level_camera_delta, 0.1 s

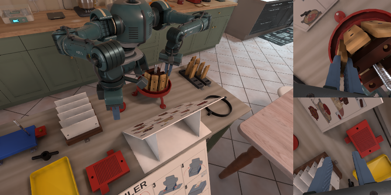R -81 390 314, 0 100 0, 21 0 -98, 36. L 143 476 663, 0 100 0, -92 0 39, 8. Base. Camera 677, 4 71 70, 100 -6 0

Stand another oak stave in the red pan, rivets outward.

R500500500 L500499500500500500512 B500500500
